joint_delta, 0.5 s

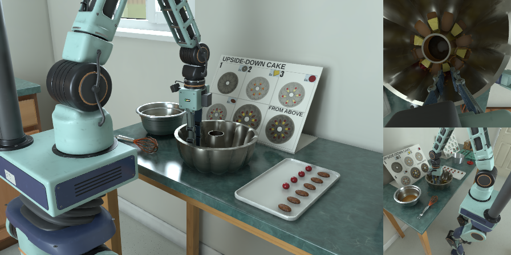R joints -2 22 -4 128 3 29 70, 403 -17 47, 1 0 -100, -97 -26 -1, 22. Torso joints 380. Base. Camera -386 -697 473, 71 62 -34, 66 -75 0

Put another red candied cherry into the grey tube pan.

R492458492493495550511504 B500500500
